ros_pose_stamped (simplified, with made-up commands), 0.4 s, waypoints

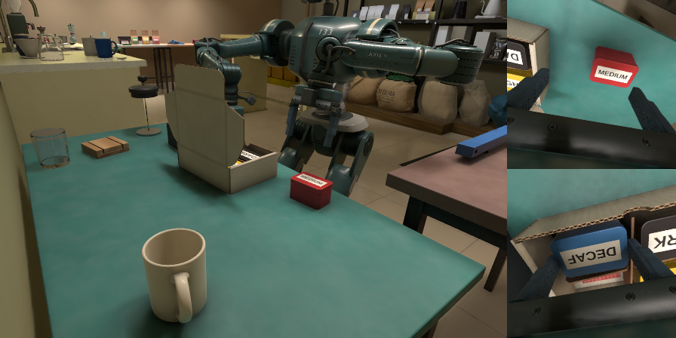R 494 -19 68, 8 0 -100, 2 100 0, 93. L 452 263 150, 25 0 -97, 0 100 0, 110. Base. Camera 1094 720 397, -64 -65 -40, -72 70 2
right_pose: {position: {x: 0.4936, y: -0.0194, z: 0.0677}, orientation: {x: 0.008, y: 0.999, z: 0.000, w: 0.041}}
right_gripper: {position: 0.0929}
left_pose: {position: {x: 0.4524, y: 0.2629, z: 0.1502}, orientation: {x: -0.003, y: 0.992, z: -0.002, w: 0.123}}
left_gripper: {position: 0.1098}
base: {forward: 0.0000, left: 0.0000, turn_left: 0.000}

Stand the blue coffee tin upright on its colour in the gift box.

right_pose: {position: {x: 0.4936, y: -0.0198, z: 0.0675}, orientation: {x: 0.008, y: 0.999, z: -0.002, w: 0.040}}
right_gripper: {position: 0.1029}
left_pose: {position: {x: 0.4566, y: 0.2679, z: 0.1456}, orientation: {x: -0.002, y: 0.992, z: -0.002, w: 0.123}}
base: {forward: 0.0001, left: 0.0000, turn_left: 0.000}
